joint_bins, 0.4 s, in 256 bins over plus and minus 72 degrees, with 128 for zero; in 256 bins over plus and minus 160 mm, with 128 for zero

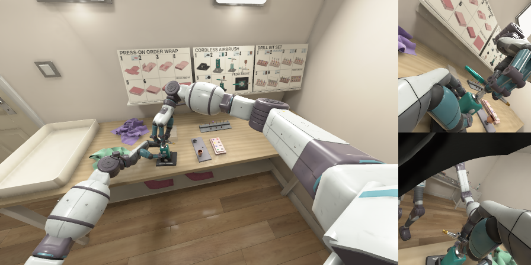R joints 99 38 -74 75 129 -91 -86, 714 -131 158, -19 22 -96, -52 80 29, 8, tips 21 43 153, 29 69 155, 6 72 154. L joints 62 23 -45 83 108 -45 10, 725 -118 69, -44 -86 -26, -89 45 0, 31, tips 22 -33 153, 30 -84 154, 5 -84 155. Torso joints 445. Camera 207 -43 610, 67 -38 -64, -50 -87 0

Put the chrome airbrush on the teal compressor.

125 138 129 143 126 153 146 0 128 128 128 128 128 128 128 128 128 128 128 128 128 128 128 128 36 128 128 128 128 128 128 128 128 128 128
